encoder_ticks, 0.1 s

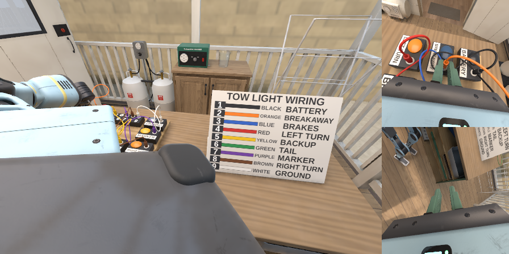R joints 128 82 -87 109 -54 83 67, 421 -348 1113, 10 57 -81, 57 63 52, 21. L joints 102 129 -109 76 -128 70 -75, -126 878 940, -59 47 -66, 62 78 0, 12. Torso joints 436. Base. Head 63 39. Camera 137 76 1358, 35 69 -63, 89 -45 0
3506,2982,1062,3287,1428,2998,2815,21,3212,3518,810,2915,587,2843,1200,12,436,0,0,2048,2766,2493

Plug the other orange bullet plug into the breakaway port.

3507,2981,1063,3290,1427,2997,2820,21,3221,3509,790,2903,591,2832,1204,1,436,0,0,2048,2764,2492
